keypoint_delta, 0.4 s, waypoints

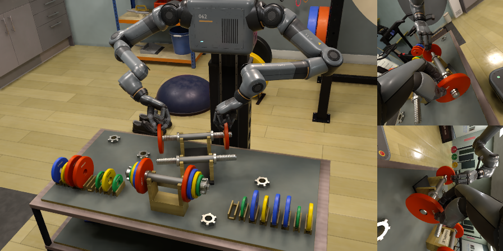R -169 817 1311, 5 77 -64, 100 0 7, 8, tips 17 36 123, 25 62 124, 6 61 124, -14 42 56. L 99 816 1299, -1 100 0, 100 1 -4, 9, tips 17 -34 124, 25 -60 125, 6 -59 124, -14 -43 57. Base. Camera 1727, -3 53 85, 100 6 0

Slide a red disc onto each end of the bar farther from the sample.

R503497502508500500491500499t503529486i499483493m500483491r500500500 L463496500490500501508500500t502477491i499513495m500512494r500500500 B500500500
